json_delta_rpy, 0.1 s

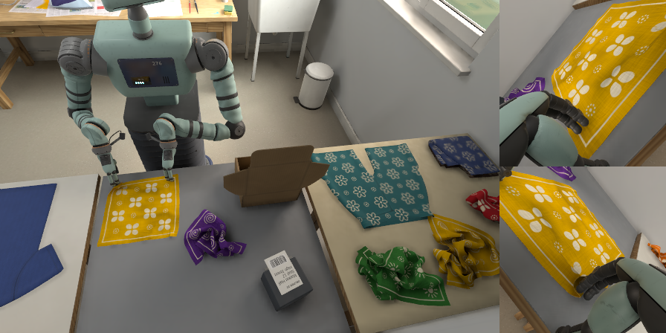R 333 -185 799, 0 0 -100, 99 16 0, 45, tips 13 10 105, 18 68 105, 3 68 105. L 335 22 799, 0 0 -100, -100 1 0, 45, tips 13 -11 104, 17 -68 105, 3 -68 105. Base. Camera 988 191 1704, -58 14 -80, 16 99 6

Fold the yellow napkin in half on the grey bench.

{"right": {"position": {"x": -2.0, "y": 0.0, "z": 6.3}}, "left": {"position": {"x": -1.8, "y": 0.5, "z": 6.1}, "grip": 0.55}}
